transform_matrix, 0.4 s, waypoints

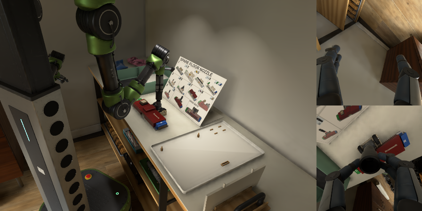R 472 -255 958, 0 0 -100, -85 -53 0, 36, tips 0 -26 145, 12 27 146, -12 26 146. L 282 427 853, 33 35 -88, -94 6 -33, 126, tips 0 75 145, 12 -74 147, -12 -74 147. Base. Camera -496 -797 1529, 74 41 -53, 50 -86 2
right matrix: 0.531 -0.848 0.004 0.472 -0.848 -0.531 -0.002 -0.255 0.004 -0.002 -1.000 0.958; gripper: 0.036; thumb: 0.000 -0.026 0.145; index: 0.012 0.027 0.146; middle: -0.012 0.026 0.146
left matrix: 0.061 -0.941 0.333 0.282 -0.937 0.061 0.345 0.427 -0.345 -0.333 -0.877 0.853; gripper: 0.126; thumb: 0.000 0.075 0.145; index: 0.012 -0.074 0.147; middle: -0.012 -0.074 0.147
base: 0.000 0.000 0.000

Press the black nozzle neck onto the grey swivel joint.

right matrix: 0.538 -0.843 -0.013 0.473 -0.843 -0.538 -0.008 -0.253 0.000 0.015 -1.000 0.946; gripper: 0.020; thumb: 0.000 -0.011 0.140; index: 0.012 0.012 0.142; middle: -0.012 0.014 0.143
left matrix: 0.061 -0.941 0.334 0.282 -0.937 0.061 0.344 0.427 -0.344 -0.334 -0.877 0.853
